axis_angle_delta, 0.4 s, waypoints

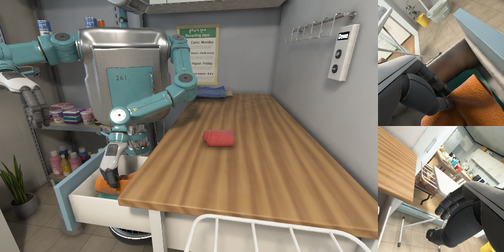R 505 -262 1008, 23 15 -96, 80 54 27, 31, tips 15 24 124, 21 70 125, 4 70 125. L 465 -125 758, -3 1 -100, -93 38 4, 1, tips 14 -32 125, 22 -49 125, 3 -49 126. Base. Camera 1058 -77 1163, -87 33 -36, 36 93 -2

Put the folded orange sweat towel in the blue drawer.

right position: 0.0 0.0 0.0; gripper: 3.0; thumb: 0.0 0.0 0.0; index: 0.0 0.0 0.0; middle: 0.0 0.0 0.0
left position: 0.7 -0.4 -0.5; rotation: -0.14 -0.39 -0.91 1.6; gripper: 0.0; thumb: 0.6 -4.1 -1.9; index: -0.5 2.5 -1.4; middle: 0.3 1.4 -0.8
base: 0.0 0.0 0.0
